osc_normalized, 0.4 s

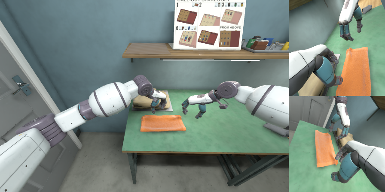R 711 -303 890, 1 0 -100, 57 82 0, 52, tips 21 22 153, 30 94 154, 6 94 155. L 756 -91 892, 0 0 -100, -64 77 0, 52, tips 21 -22 153, 30 -94 155, 6 -94 155. Base. Head 0 37. Camera 224 0 1403, 80 0 -60, 0 -100 0

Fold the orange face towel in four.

[-0.092, 0.019, -0.046, -0.016, 0.003, 0.292, 0.13, 0.000, 0.000, 0.000, 0.000, 0.000, 0.000, 0.000, 0.000, 0.000, 0.040, -0.223, -0.028, 0.008, 0.002, -0.306, 0.13, 0.000, 0.000, 0.000, 0.000, 0.000, 0.000, 0.000, 0.000, 0.000, 0.000, 0.000, 0.000, 0.000, 0.000]
